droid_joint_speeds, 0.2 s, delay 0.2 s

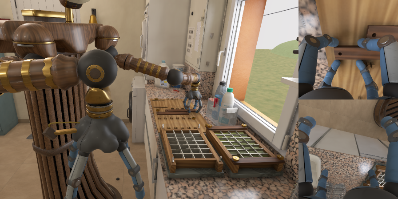R joints 74 95 -82 106 98 -96 -57, 615 -469 323, 0 0 -100, 0 100 0, 195, tips 0 -110 179, 109 0 179, 0 109 179, -109 0 179. L joints 13 76 97 75 -78 -79 -12, 540 785 30, 0 0 -100, -21 -98 0, 73, tips 0 46 179, 47 0 179, 0 -47 179, -46 0 179. Torso joints 430. Base. Camera 895 -788 697, -41 84 -35, 89 45 4

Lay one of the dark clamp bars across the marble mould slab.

[0.00, 0.00, 0.00, 0.00, 0.00, 0.00, 0.00, 0.00, 0.000, 0.000, 0.000, 0.000, 0.000, 0.000, 0.000, 0.000, 0.000, 0.000, 0.000, 0.000, 0.00, 0.00, 0.00, 0.00, 0.00, 0.00, 0.00, 0.62, 0.000, 0.007, -0.001, 0.000, 0.000, 0.000, 0.000, 0.000, 0.000, 0.000, 0.000, 0.000, 0.000, 0.000, 0.000, 0.00]
